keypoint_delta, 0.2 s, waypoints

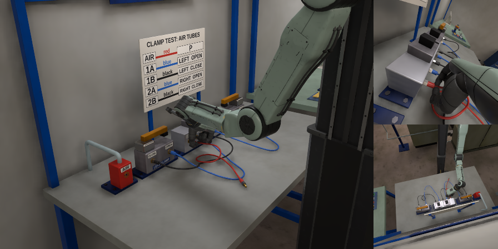R 32 643 1316, -13 98 12, 70 0 71, 0, tips 23 47 128, 25 65 130, 8 54 76, -13 52 68. Base. Camera 689, -1 38 92, 100 2 0

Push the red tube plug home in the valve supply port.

R502499499t503521488i504480487m500500500r500499500 B500500500
